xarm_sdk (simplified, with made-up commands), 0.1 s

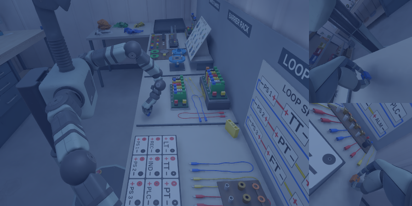R 449 -673 32, 0 -1 -100, 99 -13 0, 8, tips 13 23 104, 13 50 105, 5 37 60, -8 34 52. L 395 116 34, -1 0 -100, 89 47 0, 8, tips 13 -23 104, 13 -50 105, 5 -37 58, -8 -34 52. Base. Camera 384 -820 796, 5 80 -59, 99 -11 -7
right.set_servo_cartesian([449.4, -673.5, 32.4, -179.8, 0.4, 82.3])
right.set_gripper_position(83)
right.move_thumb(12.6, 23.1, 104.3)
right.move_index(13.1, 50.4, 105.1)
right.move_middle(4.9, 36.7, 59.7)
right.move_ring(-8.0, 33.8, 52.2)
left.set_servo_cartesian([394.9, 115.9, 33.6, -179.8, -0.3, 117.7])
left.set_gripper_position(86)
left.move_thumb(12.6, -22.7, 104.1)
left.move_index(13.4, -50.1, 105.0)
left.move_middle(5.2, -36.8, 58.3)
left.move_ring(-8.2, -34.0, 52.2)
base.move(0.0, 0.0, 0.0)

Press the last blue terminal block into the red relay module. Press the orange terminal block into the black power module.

right.set_servo_cartesian([451.0, -668.3, 62.3, -179.9, 0.5, 82.3])
right.set_gripper_position(0)
right.move_thumb(13.7, 37.2, 100.6)
right.move_index(15.0, 36.6, 100.2)
right.move_middle(4.9, 36.7, 56.7)
right.move_ring(-8.0, 33.8, 50.6)
left.set_servo_cartesian([396.3, 115.8, 65.1, -179.8, -0.4, 119.2])
left.set_gripper_position(0)
left.move_thumb(13.8, -36.5, 100.4)
left.move_index(15.3, -37.7, 100.4)
left.move_middle(5.2, -36.8, 55.3)
left.move_ring(-8.2, -34.0, 51.0)
base.move(0.0, 0.1, 0.0)
